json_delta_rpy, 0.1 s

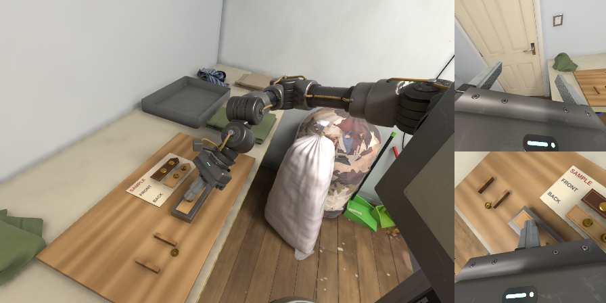R 566 -188 912, 51 39 -76, 61 -79 1, 0. L 478 422 1276, 97 -16 -16, -22 -89 -40, 110. Camera 488 237 1400, -1 -80 -60, -99 -9 13

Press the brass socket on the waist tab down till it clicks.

{"right": {"position": {"x": 1.4, "y": 0.2, "z": 10.0}, "rotation": {"roll": 0.5, "pitch": -0.7, "yaw": -0.1}}}
